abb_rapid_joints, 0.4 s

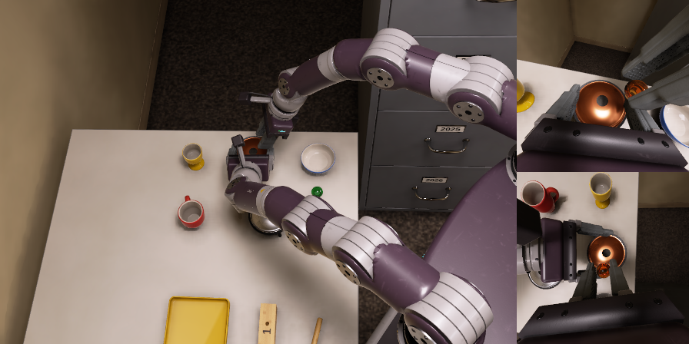R joints -8 73 6 62 35 24 113, 632 -58 110, 28 27 -92, 70 -71 0, 26. L joints -9 97 18 22 -88 -37 -123, 660 -42 48, 47 -68 -57, -82 -57 0, 81. Torso joints 800. Camera 50 537 1484, 34 -33 -88, -80 -60 -9
T_ROB_R: MoveAbsJ [-7.8,72.9,6.4,61.9,35.1,23.6,112.9], vmax, fine, tool0;
T_ROB_R: g_MoveTo 26.0;
T_ROB_L: MoveAbsJ [-9.1,96.8,17.6,21.8,-88.1,-36.7,-123.0], vmax, fine, tool0;
T_ROB_L: g_MoveTo 80.6;
Set_torso [800.3];

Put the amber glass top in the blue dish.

T_ROB_R: MoveAbsJ [-4.0,53.2,28.7,73.3,63.7,15.2,81.2], vmax, fine, tool0;
T_ROB_R: g_MoveTo 0.2;
T_ROB_L: MoveAbsJ [-9.1,97.3,17.1,21.8,-88.5,-36.5,-122.7], vmax, fine, tool0;
T_ROB_L: g_MoveTo 80.0;
